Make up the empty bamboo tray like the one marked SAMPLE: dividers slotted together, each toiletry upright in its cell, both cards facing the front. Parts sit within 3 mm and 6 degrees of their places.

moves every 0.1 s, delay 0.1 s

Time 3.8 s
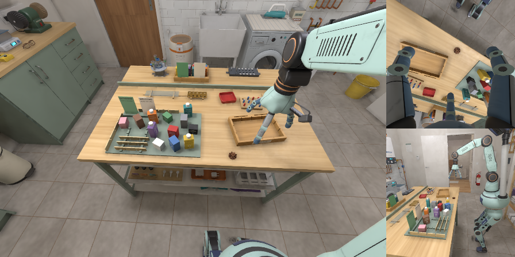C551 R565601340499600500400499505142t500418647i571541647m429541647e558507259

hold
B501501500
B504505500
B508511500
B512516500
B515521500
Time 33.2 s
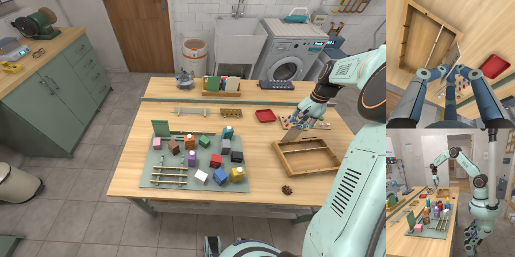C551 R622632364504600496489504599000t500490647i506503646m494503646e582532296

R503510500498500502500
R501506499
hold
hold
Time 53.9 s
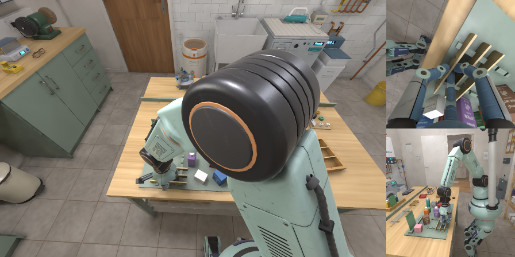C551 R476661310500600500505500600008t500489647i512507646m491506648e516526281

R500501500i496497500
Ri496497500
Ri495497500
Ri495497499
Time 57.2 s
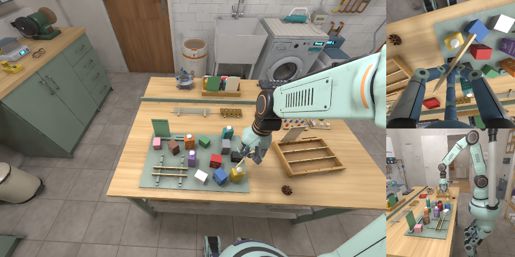C551 R557627327499600500427499569000t500490646i504504645m494504645e557508261

R554494511500483498500
R553494511500484498500
R554494511500484499500
R554494511500484499500
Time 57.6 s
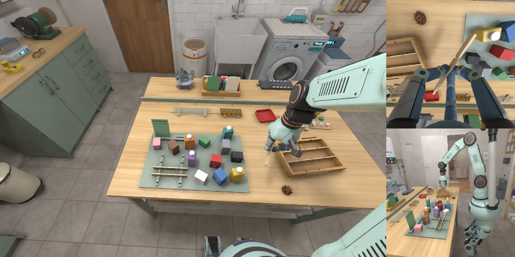C551 R580624331499600500413499549000t500490646i504504645m494504645e561509264

R553494511500484499500
R554494511500483499500
R553494511500484499500
R553494511500484499500
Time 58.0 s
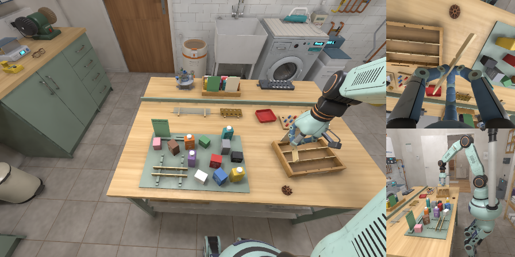C551 R603621336499600500403499526000t500490646i504504645m494504645e569512271

R552494510500484499500
R551495510500484499500
R547498509500486499500
R535506507500489499500
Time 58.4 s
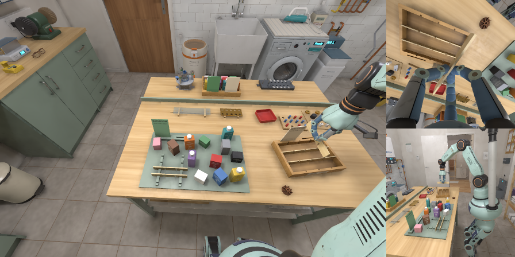C551 R626619341499600500400499502000t500490646i504504645m494504645e579518278

R522516505500493499500
R514530503500496499500
R509543502500498499500
R506550502501498500500
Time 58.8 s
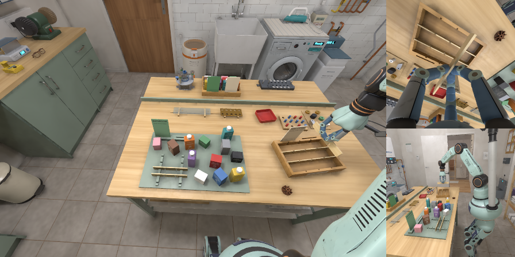C551 R637626343500600500401500490000t500490646i504504645m494504645e587524284

R504551501501498500500
R503541500
R501530500
R500516500
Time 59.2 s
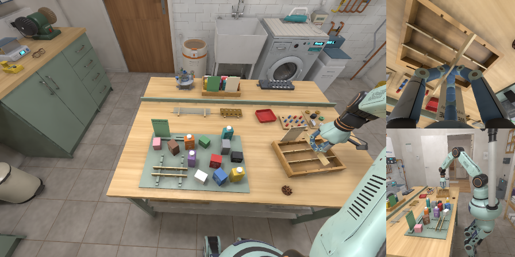C551 R639646343500600500401500487000t500490646i504504645m494504645e593532290

R500505500
R500500500
hold
hold
R500504500500500497500
